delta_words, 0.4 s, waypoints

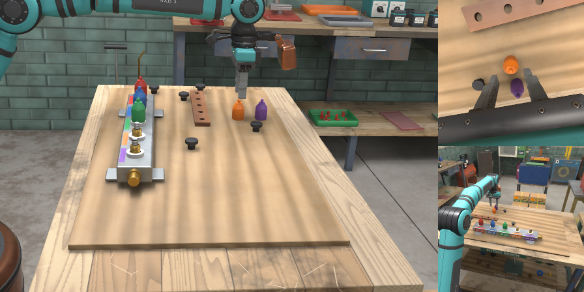R 79 434 1383, 0 100 0, -10 0 99, 45. Camera 525, 2 40 92, 100 -5 0

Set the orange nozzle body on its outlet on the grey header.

R left 2 down 22
